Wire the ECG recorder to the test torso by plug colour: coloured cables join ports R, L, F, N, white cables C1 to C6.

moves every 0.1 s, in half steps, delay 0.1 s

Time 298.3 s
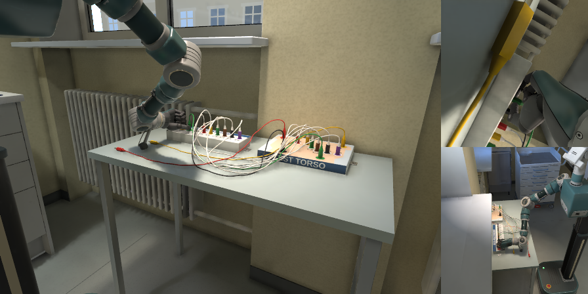C519 R472569519596524517482502598007t515532606i518562609m507544563r490543556l478542551e475506438

R480488500502500501500i499504499m500499508r500497505l501498505
R470484497502502504500t502499500i500500499m500500506r500499506l501499503
R455472493503504512500m499500505r500500504l501498503
R447460490506506522500r500500504l501499503
R444454488508512536500i500499500r500500502
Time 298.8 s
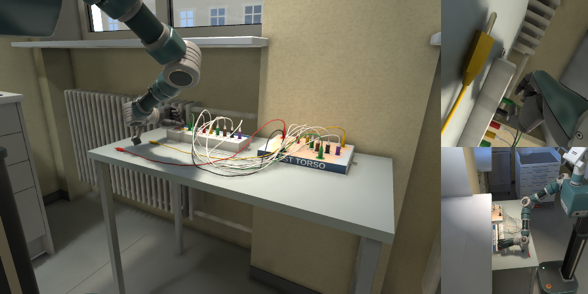C519 R464564518594531516484498599010t518529607i518565607m506543573r490541564l479539557e475505439

R448458486510516550500r500500502l500500502e515494494
R455472483511520561500r500500501e518500483
R463486482513522568500e521508473
R470502480514524574500e522518459
R476510479516524575500e523522450
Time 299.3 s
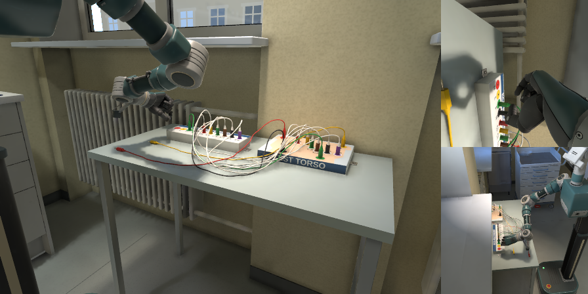C519 R454560514572569508504485599010t518529607i518565608m506543574r490540566l478539559e479505435

R479516479515524577500e525524441
R479518479515524577500e524524435
R479520479516524578500e522522431
R478522476516524575500
R478526476514522571500
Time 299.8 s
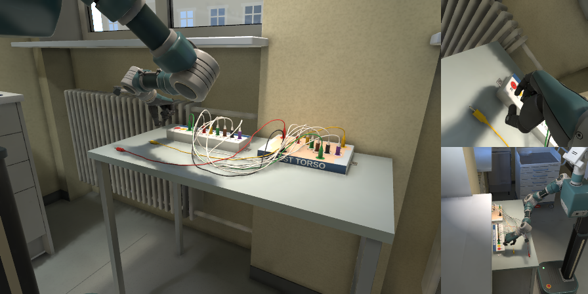C519 R446566508509599511538486591010t518529607i518565608m506543574r490540566l478539559e486512417

R477530477513520565500
R479536479512516554500
R479542479510514543500
R479542481505510529500e491516466
R481538485504506518500e491512478
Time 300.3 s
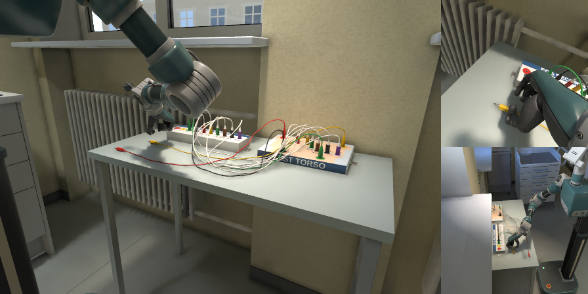C519 R439575503469592522554499584010t518529607i518565608m506543574r490540566l478539559e485518402

R487528490501502508500
R490520493502500504500
R495508496502500501500
hold
hold
